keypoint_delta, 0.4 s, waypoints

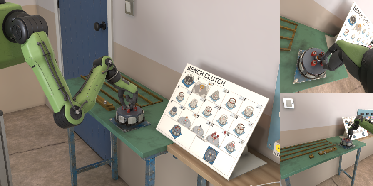R -45 746 1593, 0 100 0, 100 0 6, 6, tips 12 31 124, 21 60 125, 7 45 71, -10 41 62. Base. Camera 844, 0 40 92, 100 -1 0

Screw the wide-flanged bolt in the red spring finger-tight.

R500500500506500500494500499t503517497i500482496m500500500r500500500 B500500500
